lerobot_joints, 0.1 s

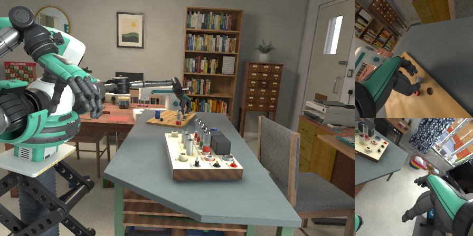R joints 137 91 -72 128 -79 103 -142, 343 -328 286, 1 0 -100, 100 0 1, 96, tips 15 -12 123, 21 106 124, 4 106 125, -13 107 122, -28 104 102. L joints 107 78 -94 53 65 -65 44, 492 754 59, 0 -1 -100, -43 -90 1, 28, tips 15 -26 124, 24 -68 125, 6 -68 125, -10 -40 66, -22 -39 60. Torso joints 198. Base. Camera 675 -904 433, -13 96 -24, 99 15 5
{"right_j1.pos": 136.8, "right_j2.pos": 91.5, "right_j3.pos": -71.8, "right_j4.pos": 127.8, "right_j5.pos": -79.3, "right_j6.pos": 103.5, "right_j7.pos": -142.5, "right_grip.pos": 100, "right_thumb_x.pos": 14.9, "right_thumb_y.pos": -12.0, "right_thumb_z.pos": 123.1, "right_index_x.pos": 21.1, "right_index_y.pos": 105.6, "right_index_z.pos": 124.2, "right_middle_x.pos": 3.9, "right_middle_y.pos": 106.3, "right_middle_z.pos": 125.3, "right_ring_x.pos": -12.5, "right_ring_y.pos": 106.7, "right_ring_z.pos": 121.6, "right_little_x.pos": -28.2, "right_little_y.pos": 104.4, "right_little_z.pos": 102.2, "left_j1.pos": 107.2, "left_j2.pos": 78.2, "left_j3.pos": -94.4, "left_j4.pos": 52.8, "left_j5.pos": 65.4, "left_j6.pos": -64.7, "left_j7.pos": 44.3, "left_grip.pos": 29, "left_thumb_x.pos": 15.0, "left_thumb_y.pos": -25.5, "left_thumb_z.pos": 123.9, "left_index_x.pos": 23.5, "left_index_y.pos": -68.4, "left_index_z.pos": 125.4, "left_middle_x.pos": 6.4, "left_middle_y.pos": -68.3, "left_middle_z.pos": 125.2, "left_ring_x.pos": -9.6, "left_ring_y.pos": -40.1, "left_ring_z.pos": 66.0, "left_little_x.pos": -21.5, "left_little_y.pos": -39.3, "left_little_z.pos": 59.9, "t1.pos": 198.1, "forward.pos": 0.0, "left.pos": 0.0, "turn_left.pos": 0.0}

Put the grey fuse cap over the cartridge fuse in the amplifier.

{"right_j1.pos": 136.8, "right_j2.pos": 91.4, "right_j3.pos": -71.8, "right_j4.pos": 127.8, "right_j5.pos": -79.3, "right_j6.pos": 103.5, "right_j7.pos": -142.5, "right_grip.pos": 100, "right_thumb_x.pos": 14.9, "right_thumb_y.pos": -12.0, "right_thumb_z.pos": 123.1, "right_index_x.pos": 21.1, "right_index_y.pos": 105.6, "right_index_z.pos": 124.3, "right_middle_x.pos": 3.9, "right_middle_y.pos": 106.3, "right_middle_z.pos": 125.3, "right_ring_x.pos": -12.6, "right_ring_y.pos": 106.7, "right_ring_z.pos": 121.6, "right_little_x.pos": -28.2, "right_little_y.pos": 104.3, "right_little_z.pos": 102.2, "left_j1.pos": 105.9, "left_j2.pos": 78.5, "left_j3.pos": -94.7, "left_j4.pos": 53.0, "left_j5.pos": 65.9, "left_j6.pos": -63.3, "left_j7.pos": 44.9, "left_grip.pos": 29, "left_thumb_x.pos": 15.2, "left_thumb_y.pos": -26.2, "left_thumb_z.pos": 123.4, "left_index_x.pos": 24.0, "left_index_y.pos": -68.4, "left_index_z.pos": 125.1, "left_middle_x.pos": 6.3, "left_middle_y.pos": -68.2, "left_middle_z.pos": 125.2, "left_ring_x.pos": -9.7, "left_ring_y.pos": -40.2, "left_ring_z.pos": 65.7, "left_little_x.pos": -21.3, "left_little_y.pos": -39.1, "left_little_z.pos": 59.3, "t1.pos": 198.1, "forward.pos": 0.0, "left.pos": -0.1, "turn_left.pos": 0.0}
